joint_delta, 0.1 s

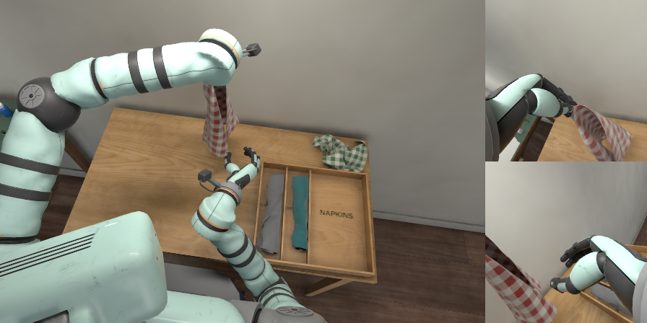R joints 19 3 -38 136 -7 -119 151, 434 -98 303, 85 36 -38, 39 -92 0, 32, tips 13 17 104, 18 62 105, 3 62 105. L joints 113 25 -73 73 111 -130 162, 562 -12 447, 25 -11 -96, -70 -71 -10, 0, tips 12 -41 104, 19 -43 106, 3 -38 104. Torso joints 311. Base. Camera 52 -138 985, 47 3 -88, 14 -99 3

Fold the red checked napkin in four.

R505469487476455477521496t500501500i500499500m500498500 L517479478464524484536500t505474485i496521489m501508495
